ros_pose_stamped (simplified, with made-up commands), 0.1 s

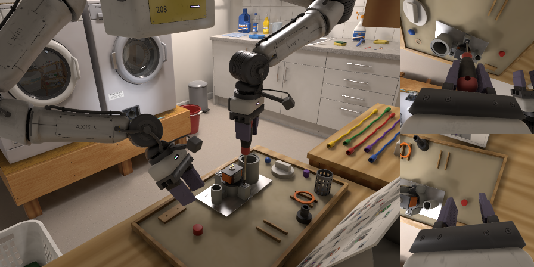R 348 -225 163, 55 25 -80, 42 -91 0, 46. L 342 -13 234, 0 1 -100, 20 -98 -1, 32. Base. Camera 761 -579 570, -65 62 -43, 70 71 -4
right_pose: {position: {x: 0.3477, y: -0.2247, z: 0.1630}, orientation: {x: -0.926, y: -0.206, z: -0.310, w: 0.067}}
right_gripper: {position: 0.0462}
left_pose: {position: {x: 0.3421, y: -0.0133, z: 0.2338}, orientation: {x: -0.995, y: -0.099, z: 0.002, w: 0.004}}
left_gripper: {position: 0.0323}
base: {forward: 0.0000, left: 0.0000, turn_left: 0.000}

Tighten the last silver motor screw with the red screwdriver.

right_pose: {position: {x: 0.3476, y: -0.2249, z: 0.1632}, orientation: {x: -0.926, y: -0.206, z: -0.309, w: 0.067}}
left_pose: {position: {x: 0.3413, y: -0.0151, z: 0.2327}, orientation: {x: -0.989, y: 0.149, z: 0.003, w: 0.000}}
left_gripper: {position: 0.0000}
base: {forward: 0.0000, left: 0.0001, turn_left: 0.000}
